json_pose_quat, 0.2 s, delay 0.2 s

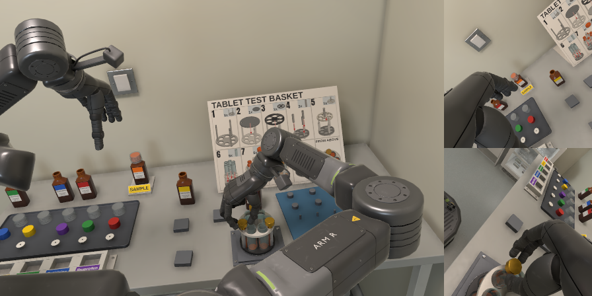R 459 -265 110, 0 1 -100, -10 99 1, 23, tips 15 28 124, 24 66 126, 6 65 125, -9 40 59, -21 40 54. L 437 -12 407, 0 0 -100, -100 0 0, 96, tips 15 12 123, 21 -106 124, 4 -106 125, -13 -107 122, -28 -104 102. Base. Camera -198 -300 721, 85 8 -51, 2 -99 -11
{"right": {"position": [0.459, -0.265, 0.110], "rotation": [0.000, 0.052, -0.999, -0.003], "gripper": 0.023, "thumb": [0.015, 0.028, 0.124], "index": [0.024, 0.066, 0.126], "middle": [0.006, 0.065, 0.125], "ring": [-0.009, 0.040, 0.059], "little": [-0.021, 0.040, 0.054]}, "left": {"position": [0.437, -0.012, 0.407], "rotation": [0.001, 0.708, -0.706, 0.001], "gripper": 0.096, "thumb": [0.015, 0.012, 0.123], "index": [0.021, -0.106, 0.124], "middle": [0.004, -0.106, 0.125], "ring": [-0.013, -0.107, 0.122], "little": [-0.028, -0.104, 0.102]}, "base": [0.000, 0.000, 0.000]}

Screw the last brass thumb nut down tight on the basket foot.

{"right": {"position": [0.459, -0.266, 0.109], "rotation": [0.000, -0.083, -0.997, -0.001], "gripper": 0.001, "thumb": [0.018, 0.057, 0.113], "index": [0.022, 0.051, 0.120], "middle": [0.006, 0.052, 0.120], "ring": [-0.010, 0.040, 0.061], "little": [-0.020, 0.039, 0.055]}, "left": {"position": [0.438, -0.012, 0.407]}}
